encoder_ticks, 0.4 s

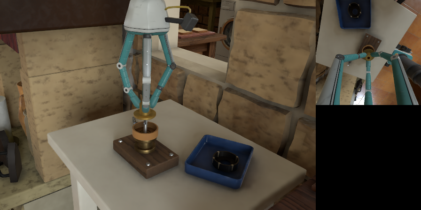R joints 127 37 -117 125 105 -71 -91, 507 -96 888, 0 0 -100, -99 15 0, 15, tips 0 -13 199, 12 7 199, -13 7 200. Torso joints 254. Base. Camera 162 -511 1130, 62 67 -41, 75 -66 4
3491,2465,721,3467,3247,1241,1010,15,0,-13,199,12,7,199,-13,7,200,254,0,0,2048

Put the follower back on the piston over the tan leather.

3486,2465,719,3463,3243,1242,1007,1,0,-3,195,-2,1,194,1,-1,194,254,0,0,2048
